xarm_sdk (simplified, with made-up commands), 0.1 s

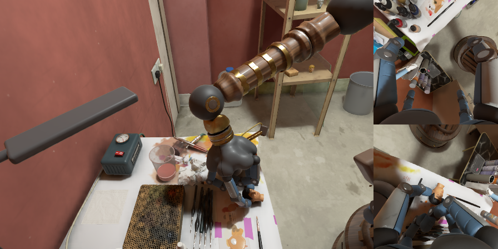R 731 -41 809, -31 29 -90, 42 89 14, 29, tips 0 -26 174, -26 0 113, 0 22 180, -34 0 133. L 624 273 1052, 0 0 -100, 0 -100 0, 195, tips 0 110 179, 110 0 179, 0 -110 179, -110 0 179. Camera 836 316 1355, 7 -78 -62, -99 1 -12
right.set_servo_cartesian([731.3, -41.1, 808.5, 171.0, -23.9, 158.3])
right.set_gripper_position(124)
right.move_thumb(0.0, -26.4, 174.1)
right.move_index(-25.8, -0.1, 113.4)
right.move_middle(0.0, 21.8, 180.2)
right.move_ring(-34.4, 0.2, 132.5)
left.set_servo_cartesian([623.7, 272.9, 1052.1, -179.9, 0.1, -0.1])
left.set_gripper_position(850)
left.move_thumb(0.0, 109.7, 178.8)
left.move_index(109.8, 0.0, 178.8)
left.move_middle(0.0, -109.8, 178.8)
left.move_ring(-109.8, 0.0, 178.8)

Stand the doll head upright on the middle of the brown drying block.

right.set_servo_cartesian([740.2, -39.8, 837.1, 168.8, -20.2, 159.7])
right.set_gripper_position(59)
right.move_thumb(0.0, -18.1, 169.7)
right.move_index(-25.6, -0.2, 114.0)
right.move_middle(0.7, 8.0, 173.6)
right.move_ring(-34.2, 0.2, 132.3)
left.set_servo_cartesian([623.7, 272.9, 1052.2, -179.9, 0.1, 0.0])
